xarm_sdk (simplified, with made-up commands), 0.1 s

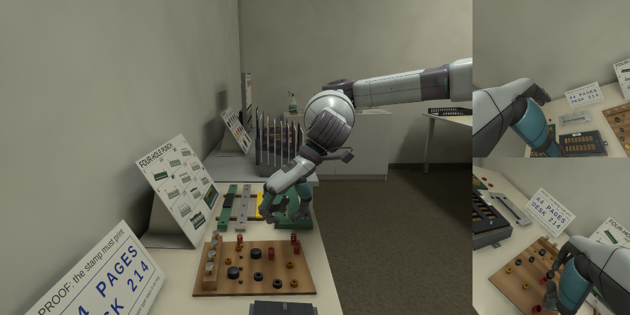R 704 -135 117, 0 -1 -100, 100 8 0, 13, tips 24 35 133, 26 82 135, 8 55 93. L 725 149 589, 0 0 -100, -99 -12 0, 119, tips 22 14 152, 30 -130 154, 6 -130 154. Camera 868 541 479, -7 -96 -26, -100 8 -4
right.set_servo_cartesian([703.8, -134.9, 116.9, 179.8, 0.4, 94.7])
right.set_gripper_position(95)
right.move_thumb(24.3, 34.5, 133.3)
right.move_index(26.0, 81.9, 135.0)
right.move_middle(8.4, 54.6, 93.1)
left.set_servo_cartesian([725.4, 148.9, 589.2, 180.0, 0.2, -83.3])
left.set_gripper_position(850)
left.move_thumb(21.5, 13.6, 151.9)
left.move_index(29.9, -129.6, 153.6)
left.move_middle(5.8, -130.1, 154.5)

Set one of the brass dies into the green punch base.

right.set_servo_cartesian([701.5, -111.9, 75.1, 179.2, 0.2, 97.3])
right.set_gripper_position(94)
right.move_thumb(24.0, 33.9, 132.9)
right.move_index(25.7, 81.1, 135.4)
right.move_middle(8.3, 54.7, 93.4)
left.set_servo_cartesian([724.5, 148.9, 589.6, 180.0, 0.1, -83.3])
